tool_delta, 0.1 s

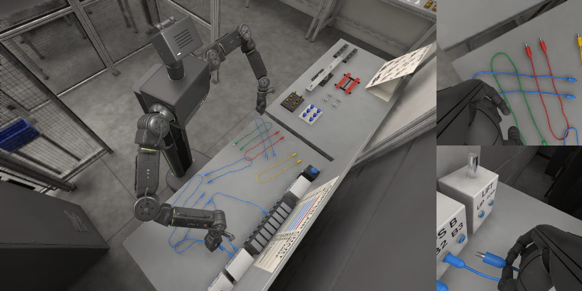R 23 1060 14, 37 93 -8, -71 23 -67, 0, tips 14 32 90, 17 45 92, 5 38 54, -9 36 48, -18 35 44. L 289 1023 764, -36 36 -86, -43 -88 -19, 10, tips 15 -23 90, 14 -56 92, 5 -37 62, -8 -34 55, -18 -33 50. Base. Camera 1160, 2 89 46, 100 -2 0

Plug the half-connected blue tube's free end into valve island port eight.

R487446511522494513501t501507496i501493496m500500499r500500499l500500500 L500500500500500500501i499500500m500500500r500500500l500500499 B500500500
